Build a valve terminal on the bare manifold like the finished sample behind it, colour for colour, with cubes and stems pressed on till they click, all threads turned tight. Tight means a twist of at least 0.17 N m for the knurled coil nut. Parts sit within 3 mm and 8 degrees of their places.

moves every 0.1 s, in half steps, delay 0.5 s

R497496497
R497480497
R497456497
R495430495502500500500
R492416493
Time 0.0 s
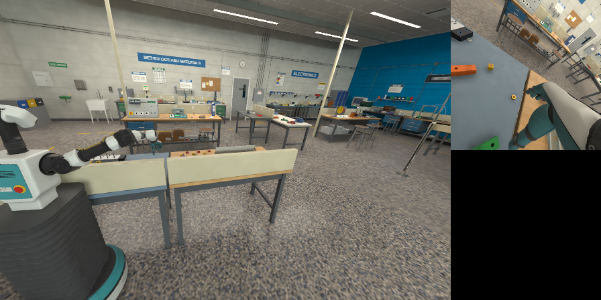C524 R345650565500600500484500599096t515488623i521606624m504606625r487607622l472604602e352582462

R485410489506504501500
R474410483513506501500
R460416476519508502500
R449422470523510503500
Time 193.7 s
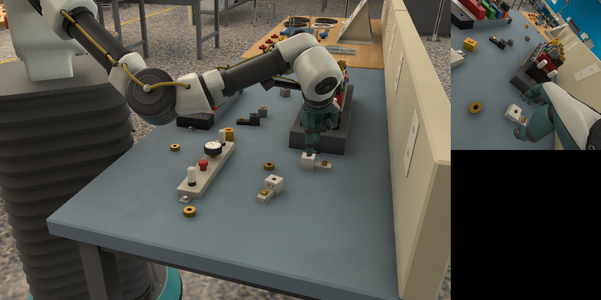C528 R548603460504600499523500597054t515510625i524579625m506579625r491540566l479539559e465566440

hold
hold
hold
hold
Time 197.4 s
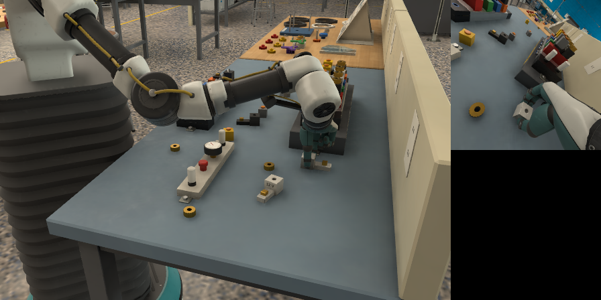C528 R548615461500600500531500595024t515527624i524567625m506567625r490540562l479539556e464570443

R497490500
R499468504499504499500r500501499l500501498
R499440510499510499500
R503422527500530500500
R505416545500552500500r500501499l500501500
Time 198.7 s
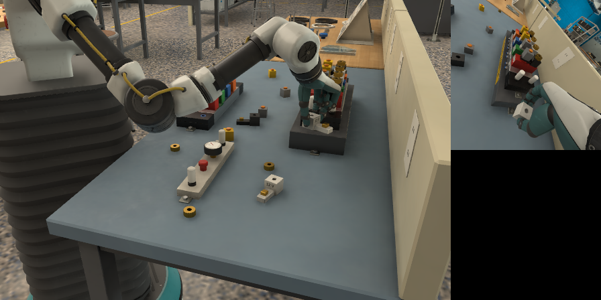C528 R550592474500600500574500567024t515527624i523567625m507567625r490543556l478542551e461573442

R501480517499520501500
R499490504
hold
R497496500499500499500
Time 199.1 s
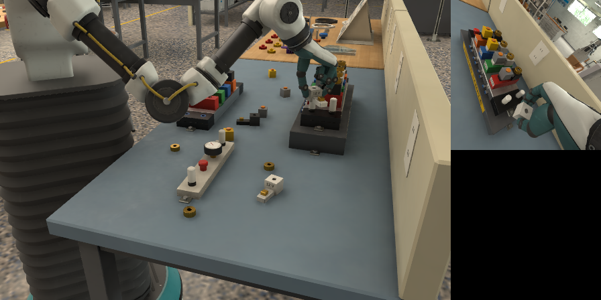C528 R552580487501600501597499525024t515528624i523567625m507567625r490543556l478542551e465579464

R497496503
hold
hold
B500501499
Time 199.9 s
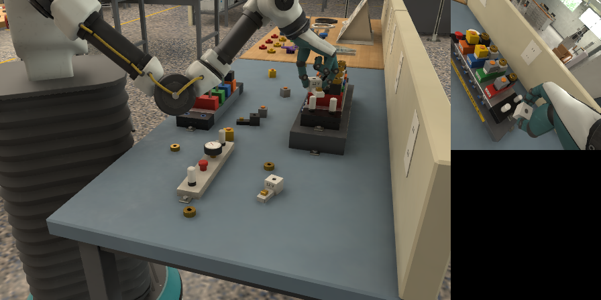C528 R553577490500600500599500512024t515527624i523567625m507567625r490543556l478542551e468578475

B499530480
B499536477
B499541473
B499545470
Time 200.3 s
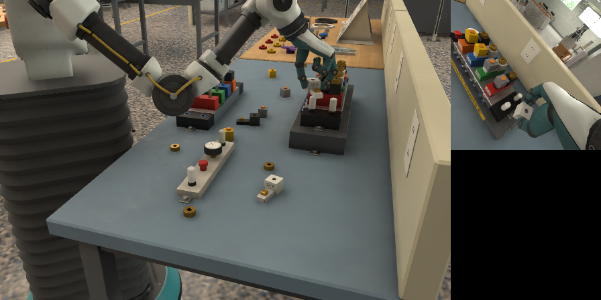C528 R551577489500600500599500511024t515527624i523567625m507567625r490543556l478542551e466578476

B499550466
B499555463
B499559461
B500562459
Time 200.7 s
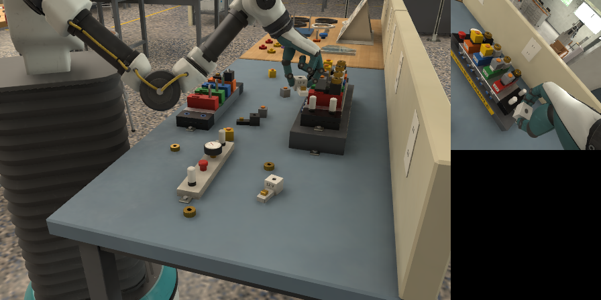C528 R543577492500600500600500505024t515527624i523567625m507567625r490543556l478542551e459578484

B500565456
B500568454
B499569454
B499570453
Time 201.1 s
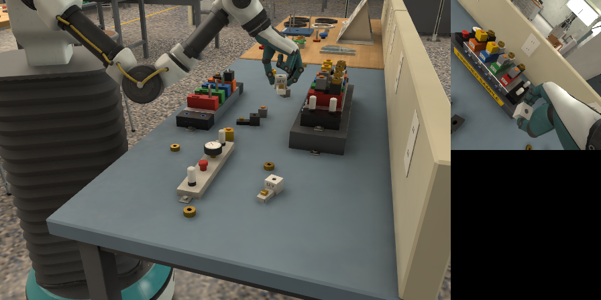C528 R531577496500600500600500494024t515527624i523567625m507567625r490543556l478542551e446578496

B500571453
B500573452
B500572451
B500571452
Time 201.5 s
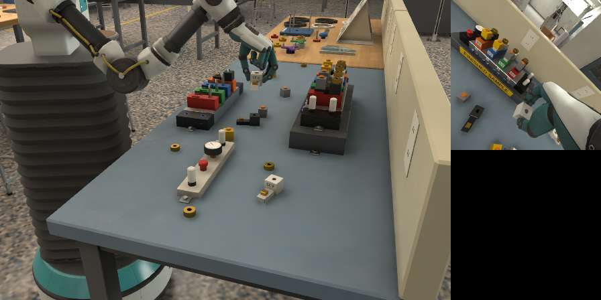C528 R518577503500600500598500483024t515527624i523567625m507567625r490543556l478542551e433578514

B500571453
B499568455
B499565456
B499563457
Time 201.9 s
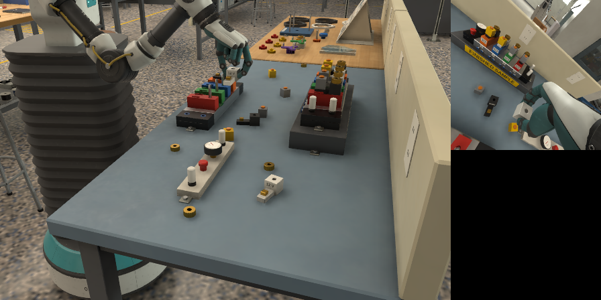C528 R501577514500600500594500467024t515527624i523567625m507567625r490543556l478542551e420578537

B500562459
B500557462
B499554464
B499548468
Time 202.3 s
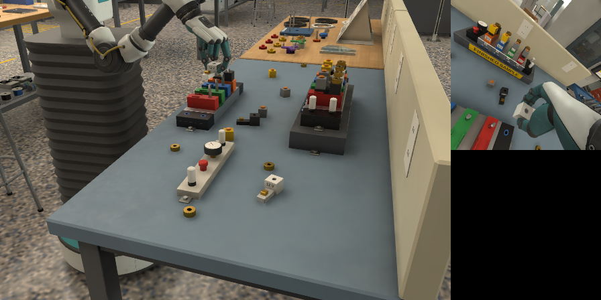C528 R489577527500600500589499454024t515527624i523567625m507567625r490543556l478542551e411578560

B499543471
B499538474
B499533478
B499527482
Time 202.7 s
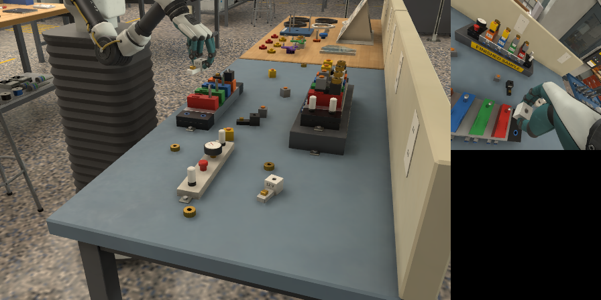C528 R480577537501600500583500444024t515528624i523567625m507567625r490543556l478542551e406578581

B499522485
B499516489
B500510493
hold
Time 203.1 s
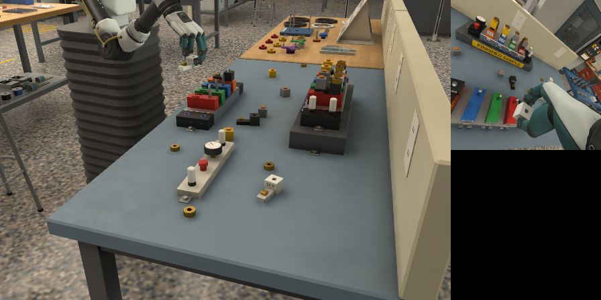C528 R473577547500600500577500436024t515528624i523567625m507567625r490543556l478542551e404578597

hold
hold
hold
hold
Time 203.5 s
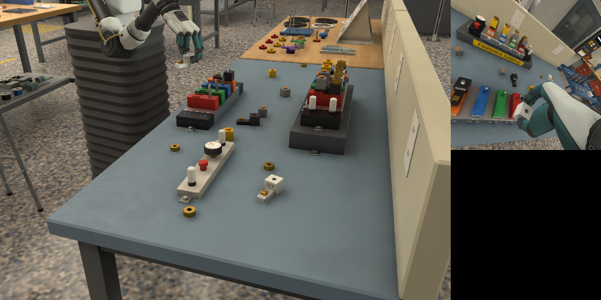C528 R471577552500600500574500433024t515528624i523567625m507567625r490543556l478542551e404578605

R511498512500516500500
R519502515500534500500
R529506521500550500500
R537506525500560500500t502527491i499486496m499486495
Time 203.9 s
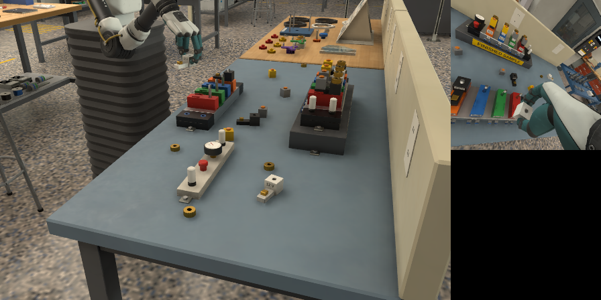C528 R471577551500600500574500433024t515528624i523567625m507567625r490543556l478542551e404578606

R540508528499566501500
R540508528499566501500
R540510528500566500500
R538510526500566500500
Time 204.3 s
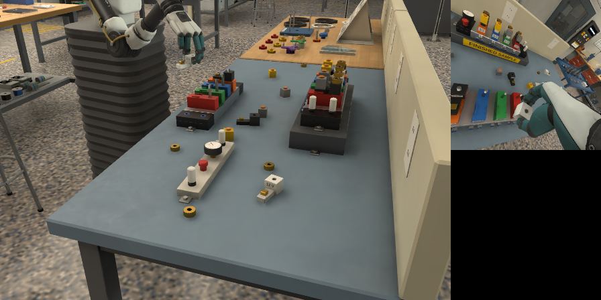C528 R473578553501600500563500422024t515528624i523567625m507567625r490543556l478542551e408579610

R537508525499564501500
R535506527497560500500
R527504521499548499500
R518502516500534500500
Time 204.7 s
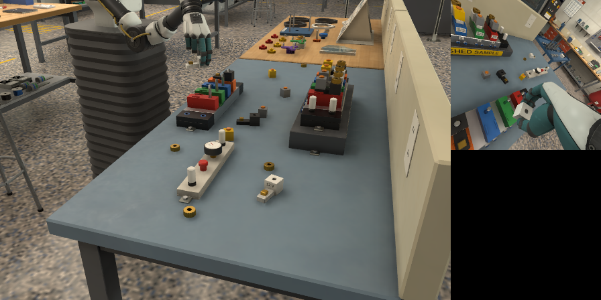C528 R482580558500600500521500402024t515527624i524566625m507567625r490543556l478542551e422576623

R509498508500520500500
hold
hold
hold
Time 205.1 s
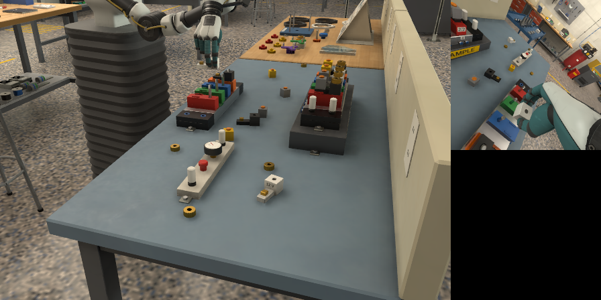C528 R489583563500600500478500403024t515527624i524566625m507567625r490543556l478542551e432567629

hold
Rt504527490m499486494
hold
hold
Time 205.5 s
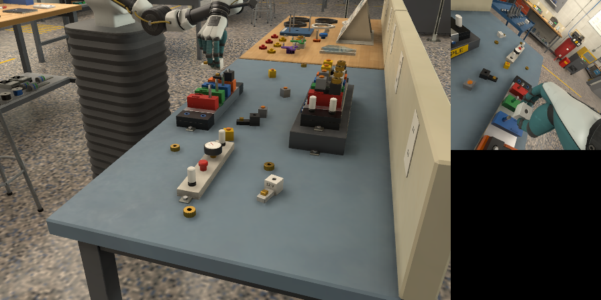C528 R491583564500600499465500406024t515527624i524566625m507567625r490543556l478542551e436561629

R497496503
R502500504
R512506508500498500500
R520510510
R520508510
R515506508500500500500
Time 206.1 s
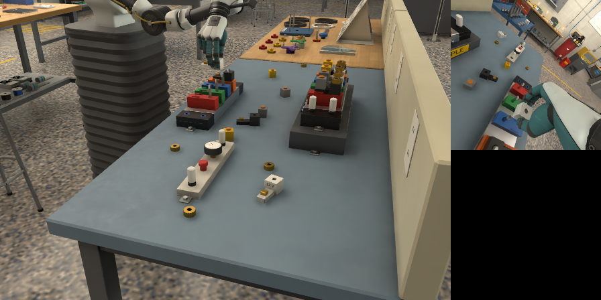C528 R491583564500600500466500406024t515527624i524566625m507566625r490543556l478542551e436561629

R506506505
R500510503
R499514504
R500516503
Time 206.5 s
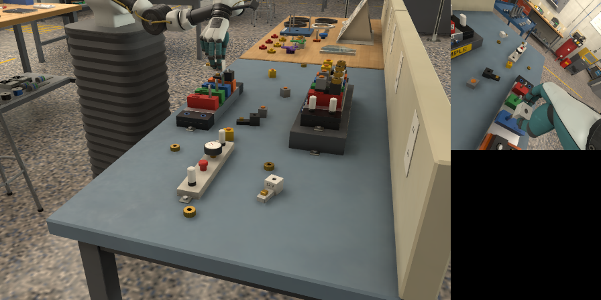C528 R493585565500600500467500406024t516527624i524566625m507566625r490543556l478542551e437560630

R500522503
R497524503
R497522503
R500516503
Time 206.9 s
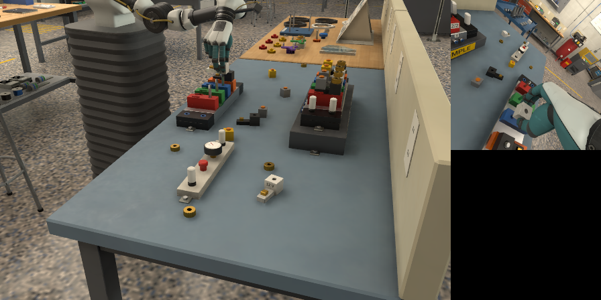C528 R496588566500600500467500406024t516527624i524566625m507566625r490543556l478542551e437560630

R500508503
R499502504500496500500
R499502504500490500500
R499502504
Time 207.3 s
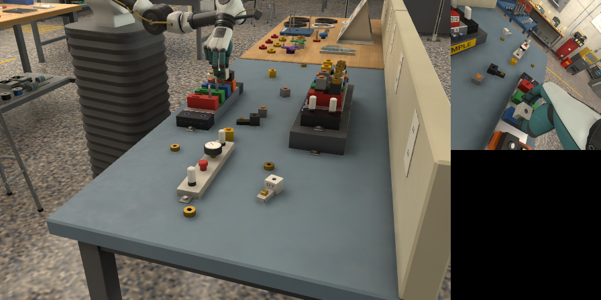C528 R495593566500600500467500406024t516527624i524567625m507566625r490543556l478542551e436561631

R499502501500500500500
R500500503500508500500
R500498503500512500500
R499496504500512500500
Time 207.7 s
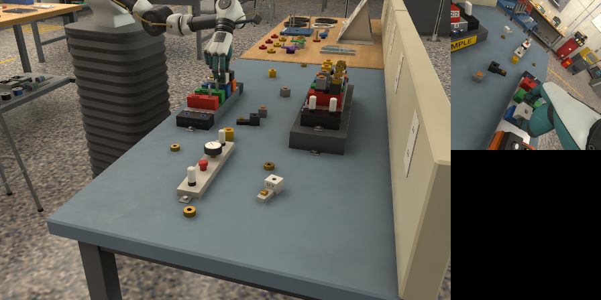C528 R496596566500600500468500405024t516527624i524567625m507566625r490543556l478542551e436562631

R497496503500512500500
R499496504500506500500
R499496504500494500500
R499498504500484500500
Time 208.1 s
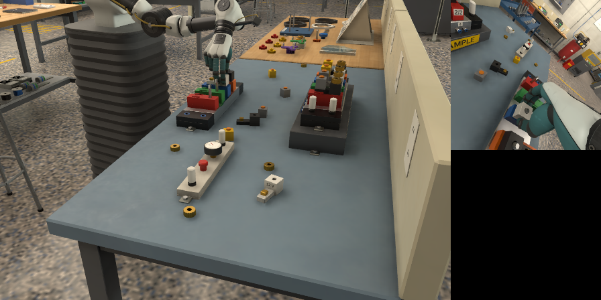C528 R496597566500600500469500405024t516527624i524567625m507567625r490543556l478542551e436563631

R497498503500482500500
R499498501
R500498503499502499500
R500500503497510500500
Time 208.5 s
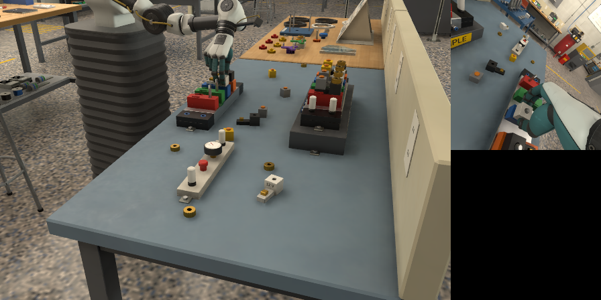C528 R496598565500600500462500408024t514528624i524566625m507567625r490543556l478542551e437560631

R499500504499508501500
hold
hold
Rt503521493i498488496m499488495
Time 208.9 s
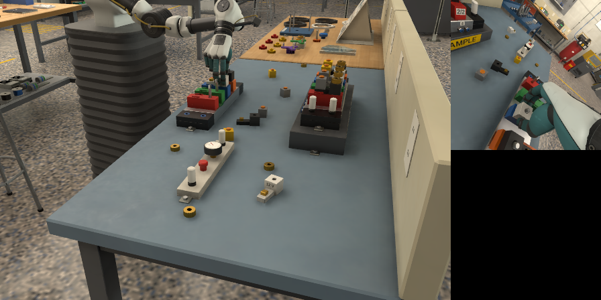C528 R495598566500600500472500404024t516527624i524567625m507567625r490543556l478542551e435564631

Rt501508498i499496499m500495498
Rt500499500i500501500m500501500
Rt500498500i500503500m500503500
Rt500496500i500505500m500505500
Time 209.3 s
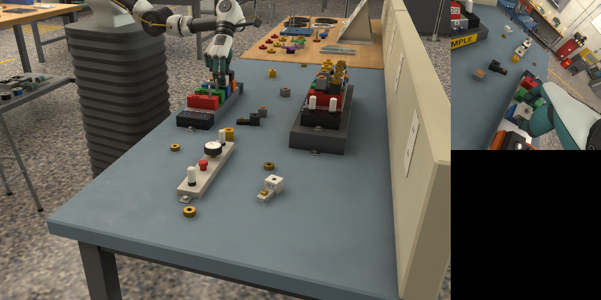C528 R496598566499600499467499406024t515527624i524566625m506567625r490543556l478542551e436562631

Rt500495500i500505500m500505500r500498503l500500502
R499496501t500497500i500502500m500502500r500498506l501498505
Rr500498506l501497504
R499492501r500500502l501498504
R499472501r500500502l500500503
R499450501r500500502
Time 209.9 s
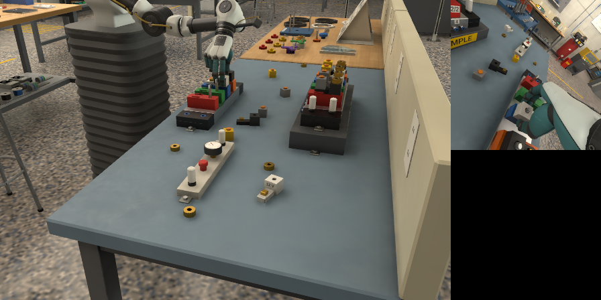C528 R496599566499600500467499406032t515523624i524571625m507571625r490543556l478542551e436563631

R491432489501494499500l500500502
R479430476501484499500r500500502
R462446450500472500500r500500502
R450472430500460500500l501500501
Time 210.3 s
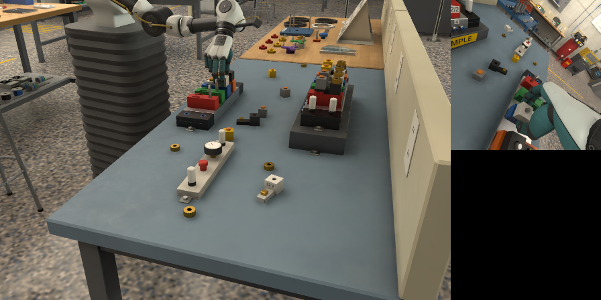C528 R495598566499600500467499406036t515521624i524572625m507572625r490540562l479539556e436563631

R441490417500454500500
R439498415500452500500
R439506418499452499500
R439510418499452499500
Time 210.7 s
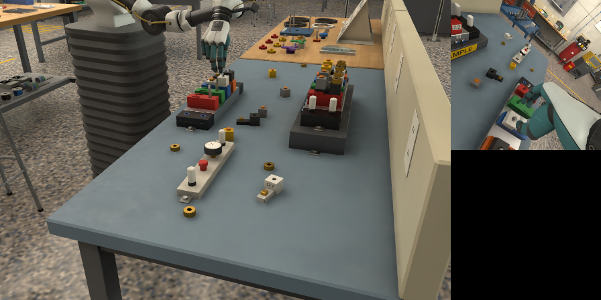C528 R493585562500600500474500403036t515521624i524572625m507572625r490540565l478539559e436561629

R439516418499452499500
R441520417500452500500
R444526419500454500500
R444528422500456500500
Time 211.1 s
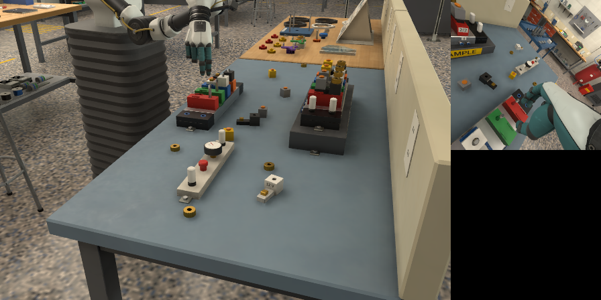C528 R481584544500600501507501400036t515521624i524572625m507572625r490540566l479539560e426568618

R445532423499456499500
R448530429499460499500
R459526444499468499500
R470516462499478499500
